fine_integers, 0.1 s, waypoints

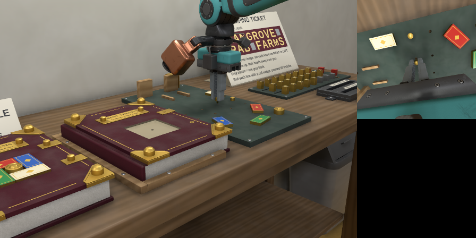R 748 -81 27, 0 0 -100, -100 0 0, 10. Base. Camera 78 704 315, 68 -65 -32, -69 -72 -1
74769,-8126,2686,-22214,22158,-1,983,0,0,0

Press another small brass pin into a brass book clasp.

74074,-2094,5535,-22261,22198,48,0,-20,2,0
